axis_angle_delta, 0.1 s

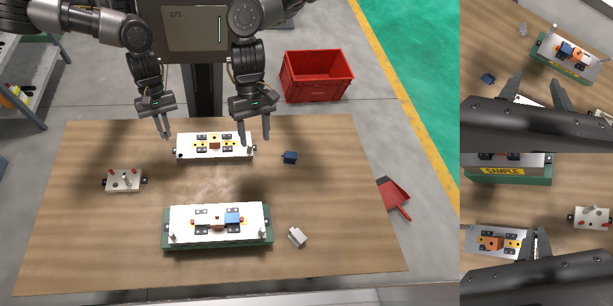R 481 -108 189, 48 14 -87, 29 -96 1, 8. L 567 150 274, 50 13 -86, 25 -97 0, 54. Camera 926 38 836, -49 7 -87, 7 100 3

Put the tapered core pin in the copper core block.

right position: -1.7 5.4 0.3; rotation: 0.05 0.02 1.00 5.0; gripper: 0.0
left position: 4.8 3.3 -0.9; rotation: 0.06 -0.11 0.99 4.0
